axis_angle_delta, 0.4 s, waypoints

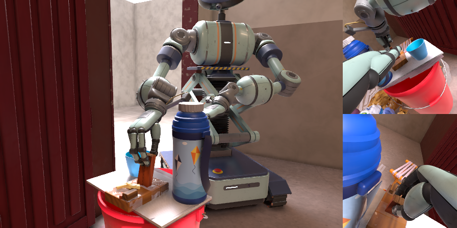R 643 -467 418, 21 3 -98, 62 -78 11, 11, tips 15 34 124, 24 60 125, 6 60 125, -10 43 56. L 475 -262 418, 16 -23 -96, -54 79 -28, 28, tips 55 -104 75, 27 -144 97, 4 -150 106, -17 -145 98. Camera 1241 -551 634, -96 23 -16, 23 97 1

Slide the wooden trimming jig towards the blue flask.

right position: 0.0 0.0 0.0; rotation: 0.92 0.36 -0.13 0.1; gripper: 1.4; thumb: 0.0 -0.2 -0.1; index: 0.0 0.2 0.0; middle: 0.0 0.2 0.0; ring: 0.0 -0.2 0.0
left gripper: 2.8; thumb: 0.1 0.0 0.0; index: 0.0 0.0 0.0; middle: 0.0 -0.3 -0.4; ring: 0.0 0.0 0.0
